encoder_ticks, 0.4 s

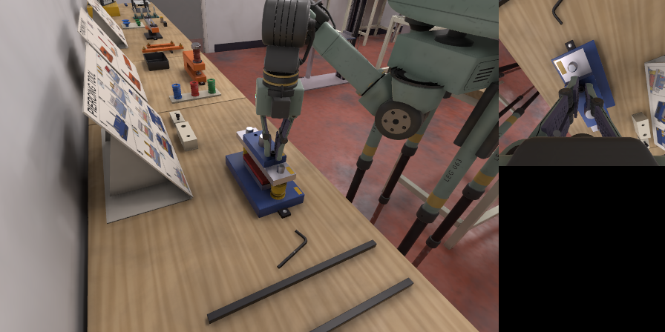R joints 65 118 -69 112 -56 97 168, 619 2 138, 0 0 -100, 92 -40 0, 10. Torso joints 583. Base. Camera 870 406 477, -33 -69 -64, -91 41 3
2786,3393,1261,3319,1411,3150,3956,10,583,0,0,2048

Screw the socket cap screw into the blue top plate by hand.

2786,3392,1261,3320,1410,3150,3951,21,582,0,0,2048
